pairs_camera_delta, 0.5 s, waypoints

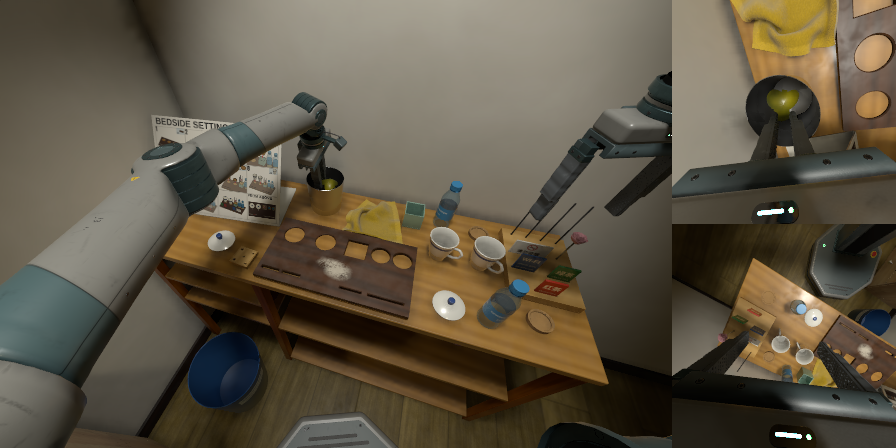R 414 -26 457, 0 67 74, -100 5 -5, 128. L -51 -139 859, 5 50 87, -36 82 -45, 21. Base. Camera 649, 0 -67 -74

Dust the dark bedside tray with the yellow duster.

R: position x=+2 y=+0 z=-1 rotation rx=+0.2 ry=+0.0 rz=+0.4 | L: position x=+0 y=+1 z=+0 rotation rx=-0.1 ry=+0.3 rz=-0.3 grip=+16 | base forward=+0 left=+0 turn_left=+0.0
